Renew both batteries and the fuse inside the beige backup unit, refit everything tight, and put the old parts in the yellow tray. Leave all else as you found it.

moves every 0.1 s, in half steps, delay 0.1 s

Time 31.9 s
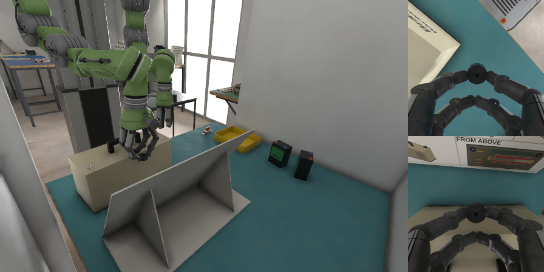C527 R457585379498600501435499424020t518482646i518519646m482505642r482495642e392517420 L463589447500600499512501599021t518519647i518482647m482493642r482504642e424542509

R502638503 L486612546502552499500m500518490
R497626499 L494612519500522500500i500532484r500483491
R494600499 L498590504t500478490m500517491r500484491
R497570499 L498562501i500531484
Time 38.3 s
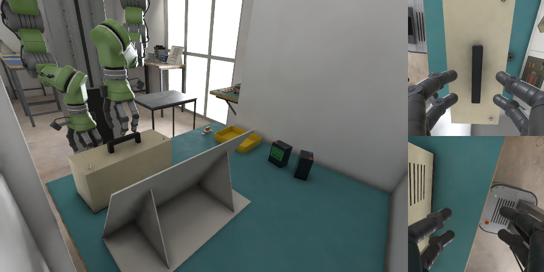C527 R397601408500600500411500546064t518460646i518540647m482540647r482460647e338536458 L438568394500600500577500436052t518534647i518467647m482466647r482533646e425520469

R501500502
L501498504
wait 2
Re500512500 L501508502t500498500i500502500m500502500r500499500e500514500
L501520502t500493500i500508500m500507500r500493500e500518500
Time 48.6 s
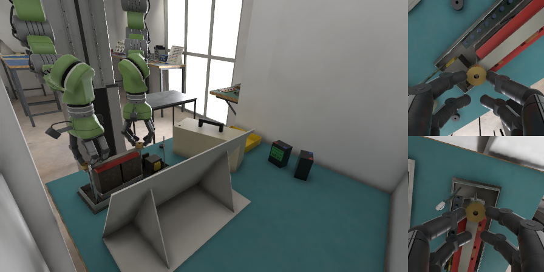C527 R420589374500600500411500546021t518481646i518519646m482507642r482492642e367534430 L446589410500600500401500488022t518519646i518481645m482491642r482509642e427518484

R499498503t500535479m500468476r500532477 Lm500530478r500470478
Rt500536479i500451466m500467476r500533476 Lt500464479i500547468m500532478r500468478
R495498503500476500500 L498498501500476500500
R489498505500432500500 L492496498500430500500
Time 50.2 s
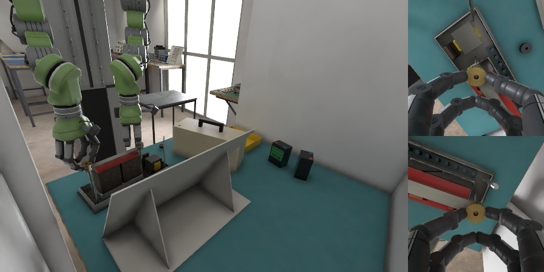C527 R414589372500600500468500405020t518482645i518518646m482504641r482495641e364529431 L442589403500600500527500404020t518518645i518482645m482495641r482504641e426524479

R501498504498510501500t500501500i500499500m500499500r500501500 L502498506500508500500t500501500i500501500m500501500r500499500
R503498508500532500500t500499500i500501500m500501500r500499500 L501498509499530498500i500499500m500499500r500501500
R505498511500564500500t500499500i500501500m500501500 L500498514499564498500t500501500i500499500
R509500513500594500500t500499499i500501499m500501499r500499499 L502498518500594500500t500501499i500499499m500499499r500501499
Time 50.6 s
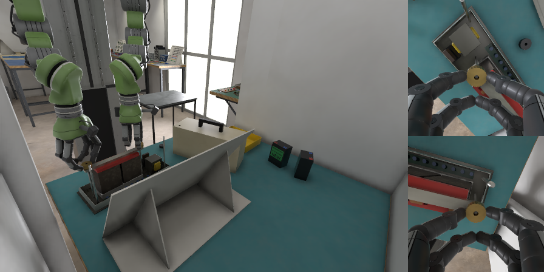C527 R414589372500600500454500411024t518480646i518521646m482506642r482493642e364529431 L442589404500600500512499401025t518520646i518480646m482493642r482507642e426524480

R513498515500612500500t500498500i500501500m500502500r500498500 L504498519500612500500t500501500i500498500m500498500r500502500e501486512
R516498513500620500500i500502500r500498500 L506500520502620499500t500501500e501484512
R518498509498624501500t500499500i500502500 L511500519502622499500t500501500i500499500m500499500r500501500e502484511
R518500505498618501500t500501500m500501500 L513500515500618500500i500501500e505488507
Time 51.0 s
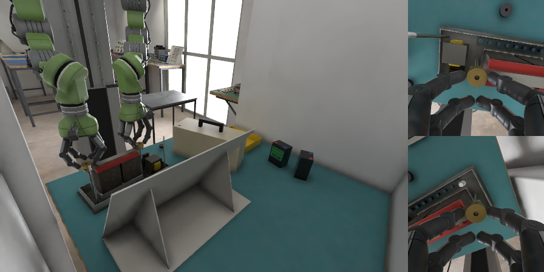C527 R417589375500600500404500472028t518478646i518522646m482508642r482491641e364531431 L444589408501600500437500423028t518522646i518478646m482491641r482508642e426521483

R516498501499608498500t501500500m500509502r500493502 L512498511500608500500e505486504
R512498499499580498500t500499500m500512503r500489503 L512498507500580500500
R506498501500540500500t500498501m500511504r500489504 L505498504500538500500i500499501m500492503r500509503
Rm500508503r500492503 L501498502500510500500t500500501i500498501m500489504r500512504
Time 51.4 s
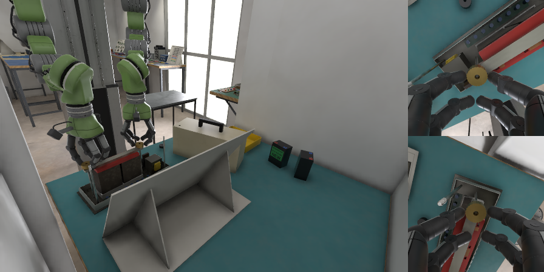C527 R420589374500600500407500537029t518478646i518523646m482517644r482484644e366534430 L446589409500600500402500478028t518523646i518479645m482491641r482508641e426519484

Rr500495502 Lm500489504r500512504
Rm500503501 L499498503t500501501m500492503r500508503
Rt500505500i500496501m500496501r500503501 Lt501496501i500504501m500501502r500499502
Rm500496500 Lt501495500i500504500r500497501
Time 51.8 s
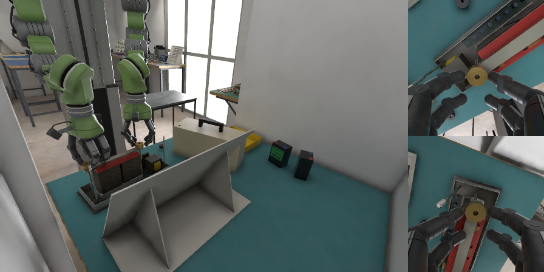C527 R420589375500600500408500539030t518477647i518523646m482523646r482478646e367534430 L446589409500600500402500479030t518523647i518478646m482479646r482521646e426519484

Rt500505500i500496500m500495500r500504500 Lt500494500i500505500r500495500
Rt501500500i500494500m500496500r500505500 Lt500495498i500505498m500505498r500495498
Rt500515494i500479492m500480492r500520492 Lt500482492i500525489m500523489r500477489
Rt500528485i500462478m500463478r500536479 Lt500470484i500540476m500538477r500462477
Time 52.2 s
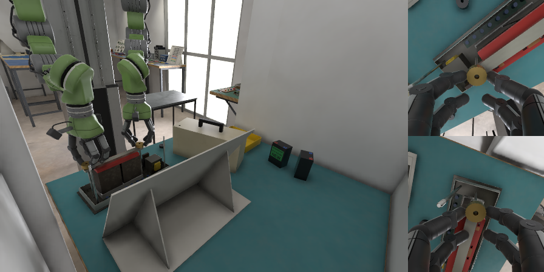C527 R420589375500600500408500539024t519480647i518520647m482517647r482483647e367534430 L446589409500600500402500479023t518520647i518481647m482485646r482515646e426519484

Rt500535479i500454468m500459470r500541470 Lt500466480i500545470m500537474r500463474
Rt500532483i500458473m500472481r500528481 Lt500466481i500544471m500530479r500470479
R495496503500478500500i500458475m500473483r500527483 L497496502500478500500t500468483i500543473m500529481r500472481
R489496505500438500500t500530484i500459475 L490496500500438500500i500542474m500528482r500472482
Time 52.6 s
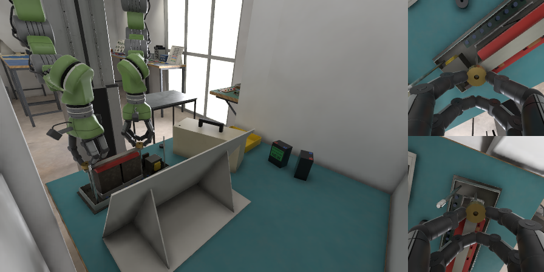C527 R420589375500600500407500538020t518482646i518518646m482505641r482495641e367534430 L446589409500600500402500478020t518518646i518482646m482495641r482505641e426519484

R483496504499404498500m500474483r500526483 L487496495500404500500t500469484i500542475r500473483
R481496501499386498500t500529485i500460476m500475484r500525484 L486498490499384498500t500470484i500541475m500527482
R482496498500378500500t500529486i500461478m500476485r500524485 L488496489499378498500t500470485i500540477m500526484r500474484
R483496492500376500500t500528486i500462478 L493496486497376499500t500471486i500539478m500525485r500475485
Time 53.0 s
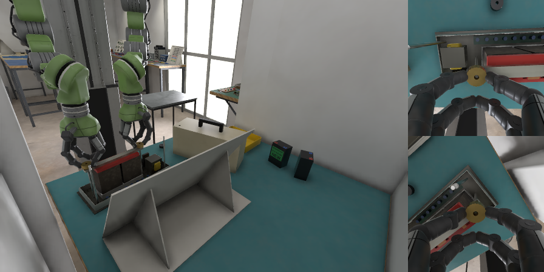C527 R417589375500600500405500469020t518482646i518518646m482505641r482495641e365533431 L443589408500600500439501420020t518518646i518482646m482495641r482505641e426521483

R486496490500380500500t500528487i500462479m500477486r500523486 L496498483498380501500t500472486i500538478m500524485r500476485
R489496488500388500500t500527487i500463479r500523487 L500496486500388500500i500538479m500523485r500477485
R494496492500416500500 L500496490500416500500t501474487i500537480m500522486r500478486
R498496497499458498500i500464480m500478487r500522487 L502498496499458498500i500536481r500478487
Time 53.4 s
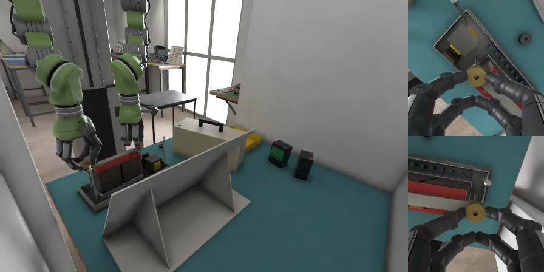C527 R414589372500600501458501409020t518482646i518518646m482505641r482495642e364530431 L442589404500600501517501401020t518518646i518482646m482495642r482505642e426523480

Rt500526488i500465481m500479488r500521488 Lt501474488m500521487r500479487
Rt500525488i500466482m500480488r500520488
Rt500525489i500467483m500480489r500519489
Lt500475489i499535482r500479488
Rt500524489m500481489 Lm500520488r500480488
R502494503i500468484r500518490 Li499534482
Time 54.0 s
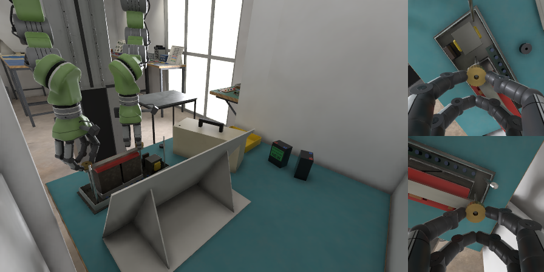C527 R414589372500600500468500405020t518482646i518518646m482505642r482495642e364529431 L442589403500600500527500404021t518518646i518482646m482495642r482505642e426524479

R503494505t500523490i500469485m500483491r500517491 Lt500476489i499533483m500519489r500481489
Rt500522490i500470485r500516491
Rm500484491 Lt500478490i499532484m500517490r500483490
Rt500520491i501471486m500485492r500514492 Li499531485r500483491
Rt500515494i500478491m500489495r500511495 Lt500483493i499524489m500513493r500487493
R502496503500506500500t500505498i500492497m500496498r500504498 L501498504500506500500t500494498i500509497m500505498r500495498
R503496505500516500500t500499500i500501500m500501500r500499500 L500498507500516500500t500501500i500499500m500499500r500501500
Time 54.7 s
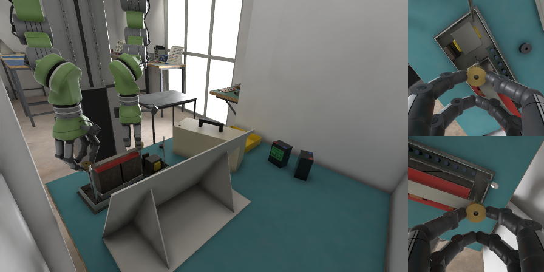C527 R414589372500600500467500405021t518482646i518519647m482505642r482494642e364529431 L442589403500600500527500404021t518519646i518482646m482495642r482505642e426524479

R505496511500546500500t500499500 L501498512500546500500t500501500i500499500
R507496514497578499500t500499500i500501500m500501500r500499500 L501498516500580500500t500501500i500499500m500499500r500501500
R511498517498604501500t500498500i500501500m500502500r500498500 L501500519500604500500t500502500i500498500m500498500r500502500e499488513
R513500515500618500500t500495500i500503500m500507501r500493501 L502498521500616500500t500504500i500496500m500493501r500507501e500486514
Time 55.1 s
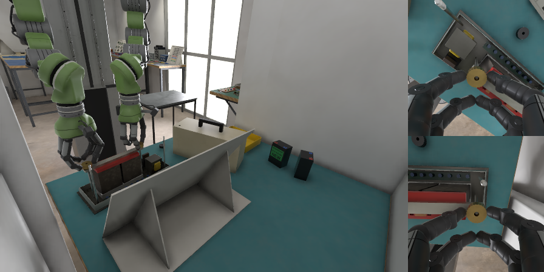C527 R415589373500600500433500426026t518480647i518522647m482507643r482492643e364530431 L443589405500600500486500401026t518521647i518479647m482493643r482507643e426523481

R517498510500624500500t500497500i500503499m500512502r500488502 L508498519500622500500t500504499i500496500m500488502r500512502e503486512
R517500508500622500500m500513503r500488503 L512500518500622500500t500502500i500498500m500488503r500512503e504488509
R517498503499612498500i500500499r500491503 L513500513500614500500t500499500m500490503r500510503
R514500500499596498500i500499500m500506502r500494502 L514498510500596500500
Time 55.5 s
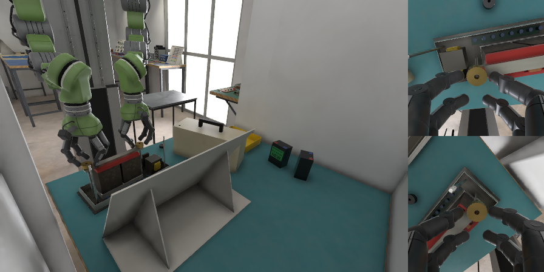C527 R419589375500600500400500504033t518476647i518525647m482519645r482481645e365532431 L444589409500600500416500447033t518525646i518476647m482481645r482519645e426520484

R507498500500558500500 L509498506500558500500t500499500
R503498501500522500500 L502498503500522500500m500498500r500502500
Rm500501500
Rm500501500 Lm500499500r500501500
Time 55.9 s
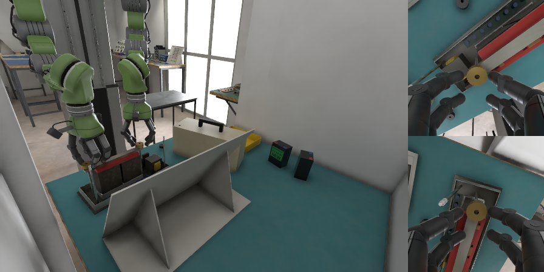C527 R420589375500600500408500539031t518476647i518524647m482523646r482477646e367534430 L446589409500600500402500480032t518524647i518476647m482477646r482523646e426519484

hold
hold
hold
R497500502
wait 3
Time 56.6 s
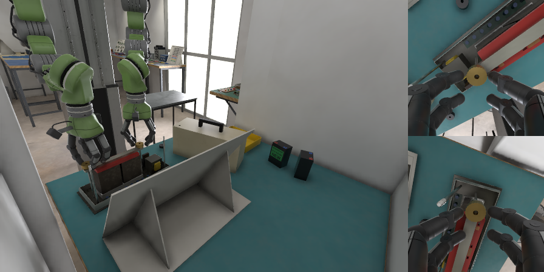C527 R420589375500600500408500538031t518476647i518524647m482523646r482477646e366534430 L446589409500600500402500479032t518524647i518476647m482476646r482524646e426519484

Rt500505500i500495500m500495500r500505500 Lt500495500i500505500m500505500r500496500
hold
Rt500505500i500495500 Lt500495500i500505500r500496500
Rt501500500i500495500m500495500r500505500 Lt500500499i500505500m500505500r500496500
Rt500514494i500480492m500481492r500519492 Li500501500r500496500
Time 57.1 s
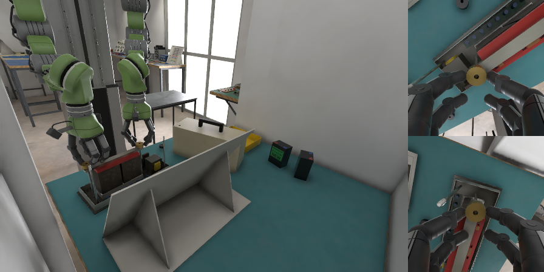C527 R420589375500600500408500538024t518480647i518520647m482519646r482481646e366534430 L446589409500600500402500479025t518520647i518480647m482481646r482520646e426519484

Rt500528486i500462479m500464480r500536480 Lt500491497i500511496m500510497r500490497
Rt500537477i500452465m500458468r500542468 Lt500476490i500531485m500528485r500472486
R501498502t500535480i500455469m500469478r500531478 Lt500464481i500546470m500541471r500459471
R497498502500478500500t500534481i500455470m500470479r500530479 L496498501500478500500t500463478i500548465m500536472r500464472
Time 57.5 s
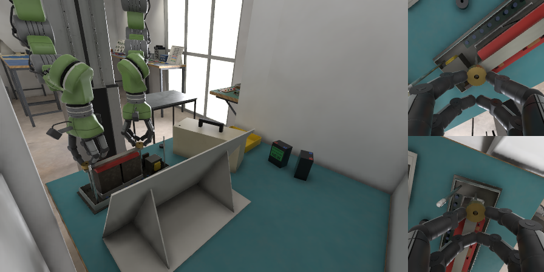C527 R420589375500600500408500538020t518482646i518518646m482505640r482496640e366534430 L446589409500600500402500479021t518519646i518482646m482495641r482506641e426519484

R491498504498438501500t500533482m500470480 L490498500500438500500t500464479i500547467m500532477r500468477
R483498504498404501500r500530480 L487498495500404500500t500466481i500546470m500530480r500470480
R481498501500386500500 L487498492500386500500t500467482i500545471m500528481r500471481
R481498496502380499500t500532483i500456472m500471481r500529481 L489498488500380500500t500468483i500544473m500527482r500472482
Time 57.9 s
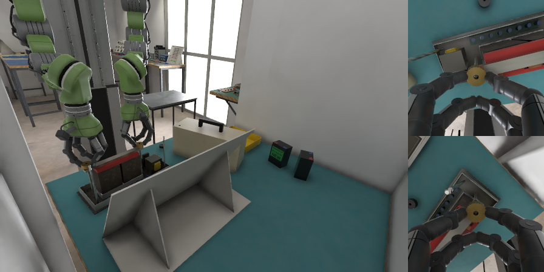C527 R418589375500600500400500490020t518482646i518518646m482505641r482495641e365533431 L444589408500600500423500436020t518518646i518482646m482496641r482505641e426520483

R483498492500376500500t500531484i500457473m500472481r500528481 L491498487500376500500t501469484i500542474m500526483r500473483
R486498490500380500500t500530484i500458474m500473482r500527482 L495498486499380498500t501470485i500541475m500525484r500474484
R490498490500388500500t500530485i500459475m500474483r500526483 L500498486499386498500t501471485i500540476m500524484r500475484
R494498492500416500500t500529486i500459476m500475484r500525484 L502498489500414500500t500471486i500539477m500523485r500476485
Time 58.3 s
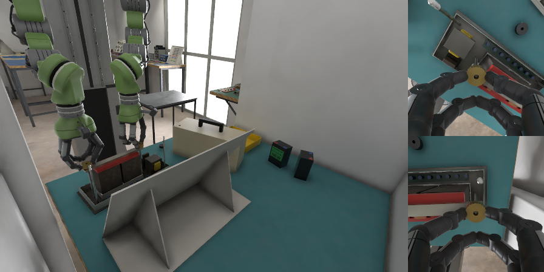C527 R414589373500600500443500418020t518482646i518518646m482505641r482495641e364530431 L442589405500600500499500400020t519518646i518482646m482496641r482506641e426523481

R498498497500458500500i500460477 L502498496498458501500t500472486i500539478m500523486
R501498502t500528486r500524485 Li500538478m500522486r500477486
Ri500461478m500476485 L501498504t500473487
Rt500527487m500477486r500523486 L501498504500500500500i500538479m500522487r500478487
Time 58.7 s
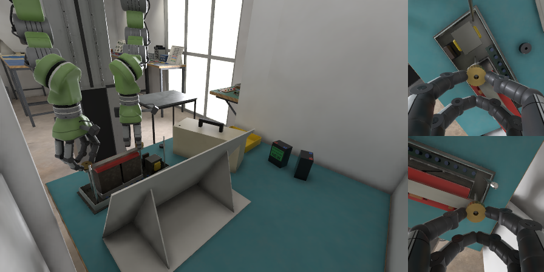C527 R414589372500600500468500405020t518482646i518518646m482505641r482495641e364529431 L442589403500600500527500404020t518518646i518482646m482496641r482506641e426524479

R502498503500502500500t500514495i500479492m500488494r500512494 L501498504500502500500t500486495i500521492m500512494r500488494
R502498503500508500500t500501500i500499500m500499500r500501500 L501498504500508500500t500499500i500501500m500501500r500499500
R503498508498532501500t500499500i500501500m500501500r500499500 L501498509500532500500t500501500i500499500m500499500r500501500
R506498513498564501500t500499500i500501500m500501500r500499500 L500500514500564500500t500501500i500499500m500499500r500501500
R510500515500592500500t500499499i500501499m500501499r500499499 L501500519500592500500t500501499i500499499m500499499r500501499
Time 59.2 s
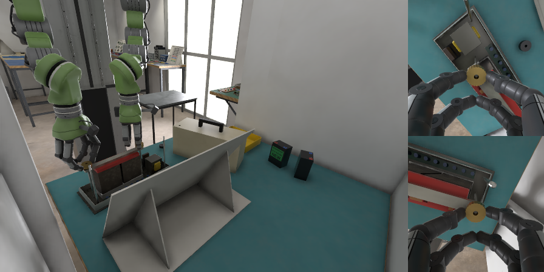C527 R414589372500600500459500409024t518480647i518520647m482507643r482494643e364529431 L442589404500600500518500402024t518520647i518480647m482494642r482507642e426524480

R513500515500612500500t500498499i500501499m500502499r500498499 L502500521500612500500t500502499i500498499m500498499r500502499
R516498513500622500500t500497500i500503500m500503500r500497500 L506500520500620500500t500503499i500497500m500497500r500503500
R517498510499624498500t500499500i500503500 L510498518500624500500i500498500
R518498505497618499500i500502500 L513498515500618500500t500501500m500496501r500504501
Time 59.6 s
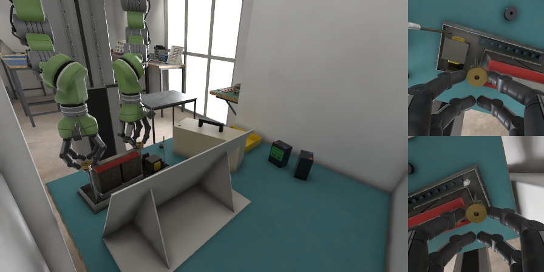C527 R416589375500600500408500461029t518478646i518523646m482509642r482492642e365532431 L443589407500600500446500416029t518523646i518478646m482492641r482509642e426523483

R516498501500608500500i500499500m500508502r500491502e507508495 L515498511500608500500t500499500i500499500m500490503r500509503e504476502
R512498499500580500500t500499500i500499500m500511503r500489503 L512498507500578500500t500499501m500489504r500510504
R506500501500538500500m500511503r500489503 L505498504500538500500m500490503r500509503
R501500502t500499501m500507503r500493503 L499500503m500493502r500506502
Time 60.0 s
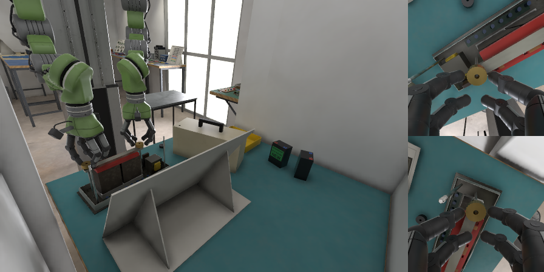C527 R420589375500600500406500534030t518478646i518524646m482515644r482484644e366534430 L446589409500600500403500475031t518523646i518477646m482484644r482517645e426519484

R498496501500500500500m500504502r500496502
L499500503499500498500
R499498503m500501500r500499500 L499498503
Rm500501500r500499500 L499498503500500500500r500501500
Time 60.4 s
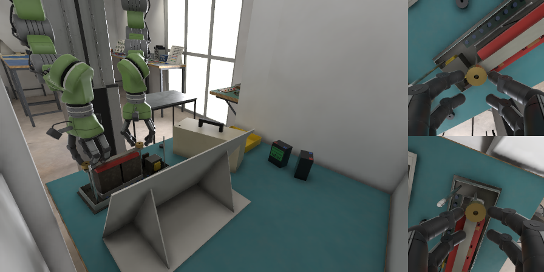C527 R420589375500600500408500539031t518477647i518524646m482523647r482477647e367534430 L446589409500600500402500479031t518523647i518477646m482477646r482523646e426519484

hold
Rt500503500i500498500m500497500r500503500 Lt500497500i500502500m500502500r500498500
Rt500506500i500496500m500495500r500505500 Lt500495500i500504500m500504500r500495500
Ri500496500 Lt500495500
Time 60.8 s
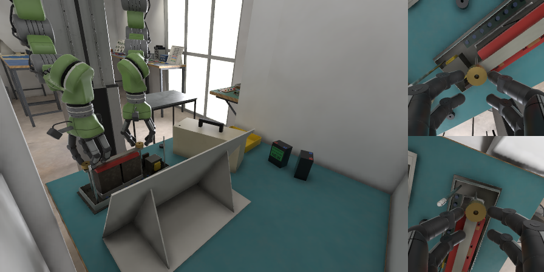C527 R420589375500600500408500538030t518477647i518523646m482523647r482477647e367534430 L446589409500600500402500479030t518523647i518477646m482477646r482523646e426519484

Rt500505500i500496500m500495500r500505500 Lt500500499i500504500m500504500r500495500
Rt500508497i500491497m500491497r500509497 Lt500500499i500501500m500504500r500496500
Rt500522489i500471486m500472486r500528486 Lt500492497i500509497m500508497r500491497
Rt501533481i500456473m500460473r500540473 Lt500476491i500529487m500527487r500473486
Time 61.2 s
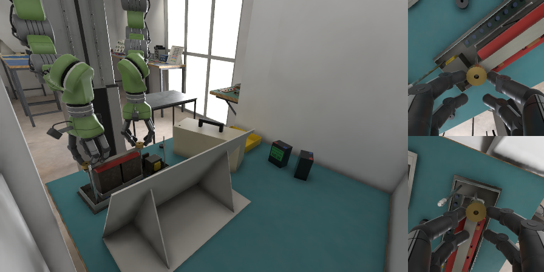C527 R420589375500600500408500538023t518481647i518521647m482516646r482484646e367534430 L446589409500600500402500479026t518521647i518480647m482482646r482517646e426519484

Rm500468478r500532478 Lt500465481i500544472m500541473r500459472
R497498502500494500500t500531483i500458475m500473483r500527483 L498498501500494500500t500462477i500547466m500537472r500463471
R492498503500460500500t500530484i500459477m500475485r500525485 L493498500500458500500t500463478i500547468m500533476r500468476
R486498505500420500500i500460477 L488498496500418500500t500465480i500545470m500531479r500470479
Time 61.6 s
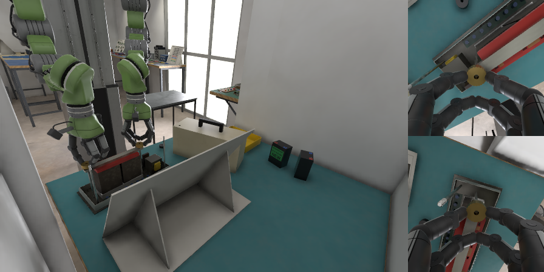C527 R420589375500600501407500537020t519483646i518519646m482505640r482495640e367534430 L446589409500600500402500478020t518518646i518482646m482495641r482504640e426519484

R482496502500392500500t500528485i500461478m500476485r500524485 L485498493499392498500t500466481i500544471m500530480r500471480
R480498499500382500500t500527487i500462480m500478487r500522487 L488498489499382498500t500467482i500544473m500529481r500471481
R481498494499378498500t500526487i500464481m500479488r500521488 L491498487500378500500t500468482i500543473m500528481r500472481
R483498490499378498500i500465482m500480488r500520488 L493498486498378501500t500469483i500542474m500527482r500473482
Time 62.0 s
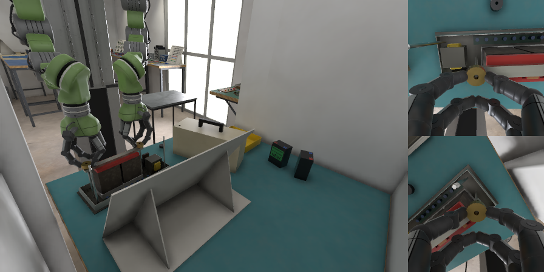C527 R417589375500600501405500469020t519483646i518519646m482505641r482495641e365532431 L443589407500600500439500421020t518518646i518482646m482495641r482504641e426521483

R487496487500384500500t500525488i500466483m500480489r500520489 L497498485500384500500t501469484i500541476m500526483r500474483
R491496487498398501500m500481489r500519489 L501498487500398500500t501470485i500540477m500525484
R497498492498436501500t500524489m500481490 L501498494500436500500r500475484
Ri501467484m500482490r500518490 L500498500499474498500i500539477
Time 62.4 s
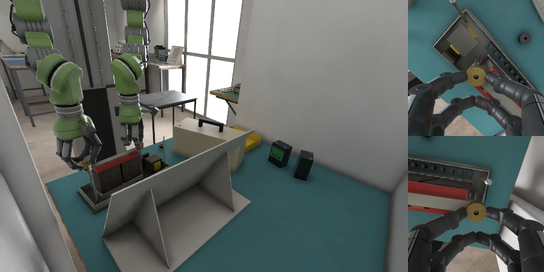C527 R414589372500600500458500409020t519483646i518519646m482505641r482495641e364530431 L442589404500600500516500401020t518518646i518482646m482495641r482504641e426523479

R503496501500496500500
Rt500523489i501468484 L501498504t500471486i500538478m500524485r500476485
Ri501468485m500483491r500517491 Li500538479m500523486
Rt500517493i501476490m500487494r500513494 Lt500478491i500530486m500518490r500482490
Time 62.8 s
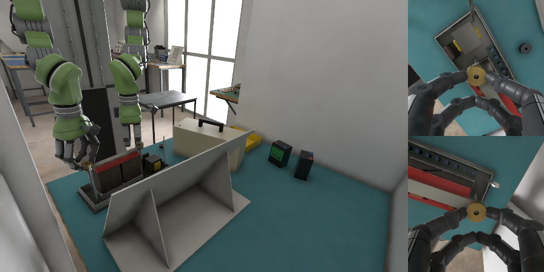C527 R414589372500600500468500405020t519483646i518519646m482505642r482495642e364529431 L442589403501600500527500404020t519518646i518482646m482495641r482504641e426524479

R502498503499506498500t500506498i500491498m500495498r500505498 L501498504500506500500t500492497i500511496m500507497r500493497
R503498505499518498500t500499500i500501500m500501500r500500499 L500498507500518500500t500501500i500499500m500500499r500501500
R506498508500548500500t500499500i500501500r500499500 L501500512500548500500m500499500
R509498513500580500500t500499500i500501500m500501500r500499500 L501500516500578500500t500501500i500499500m500499500r500501500
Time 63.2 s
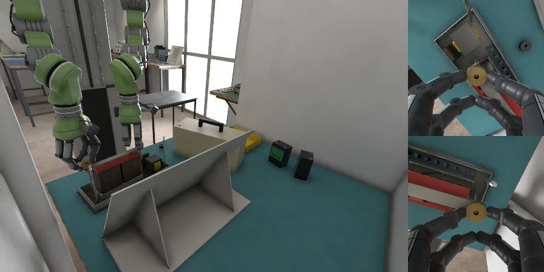C527 R414589372500600500460500408024t518481647i518521646m482507642r482493642e364529431 L442589404501600500518500402024t519520647i518480646m482493642r482506642e426523479

R513498515500606500500t500499500i500502500m500502500r500498500 L504500519501604502500t500501500i500499500m500498500r500501500
R515498514498618501500t500496500i500504500m500507501r500493501 L505498521500618500500t500503499i500497500m500497500r500503500
R517498510498622501500i500505500m500512503r500488503 L508498519500624500500t500503499
R517498508500622500500i500503500m500512503r500488503 L511498517500622500500i500499500
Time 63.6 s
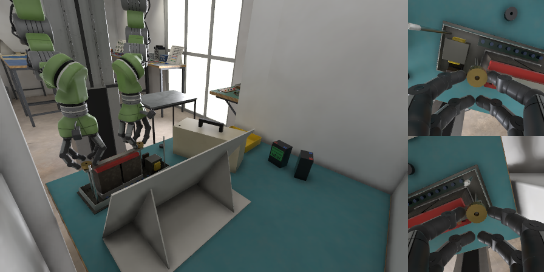C527 R417589374499600500408499461030t518478647i518524646m482511643r482489643e364532431 L443589407500600500446500416029t519523646i518478646m482491642r482508642e426522482

R517500503499614498500i500501500m500509503r500490503 L513498513500612500500m500493502r500507502
R514500500499596498500i500497500m500506502 L513500508500596500500t500499500i500499500m500490503r500511503
R507498500500558500500 L508498504500558500500i500499500m500490503r500511503
R503498501500522500500i500498500 L502498503500522500500t500499501m500492503r500509503
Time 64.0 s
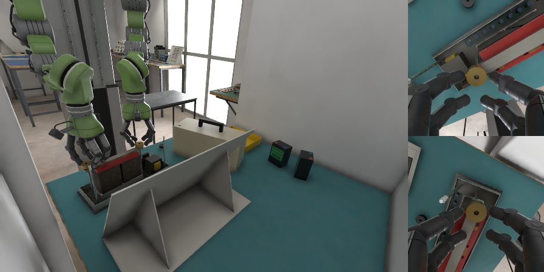C527 R420589375500600500406500535033t518476647i518525646m482522646r482478646e366534430 L446589409500600500403500475031t519524646i518477646m482483644r482516644e426520484

R499498503500504500500r500499500 L499498503500504500500t500500501
Rm500501500 Lm500497501r500503501
hold
Rt500503500i500498500m500497500r500502500 Lt500497500i500502500m500503500r500498500
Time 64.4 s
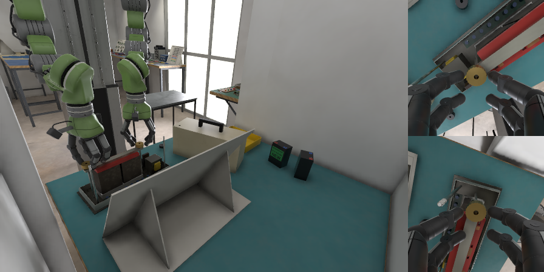C527 R420589375500600500408500539032t518476647i518524646m482523647r482477646e366534430 L446589409500600500402500480031t519524647i518476646m482477647r482523646e426520484

Rt500506500i500495500m500495500r500504500 Lt500495500i500504500m500505500r500495500
Rm500495500 Lt500495500
Rt500506500i500495500m500495500r500504500 Lt500495500i500504500m500505500r500495500
Rt500500499i500501500m500496500r500504501 Lt500500499i500501500r500496500
